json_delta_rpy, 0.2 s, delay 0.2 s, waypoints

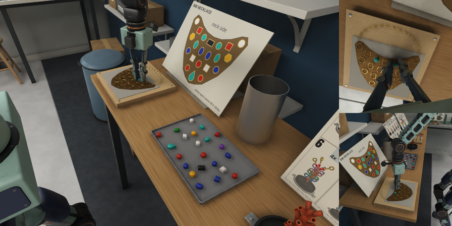R 504 318 50, 0 1 -100, 44 -90 0, 18. Base. Camera 163 -380 489, 44 64 -63, 83 -56 2

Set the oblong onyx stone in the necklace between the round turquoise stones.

{"arm": {"position": {"x": -2.6, "y": -13.4, "z": 21.2}, "rotation": {"roll": 0.1, "pitch": 0.2, "yaw": -0.4}}, "base": {"forward": -0.2, "left": -0.2, "turn_left": 0.0}}
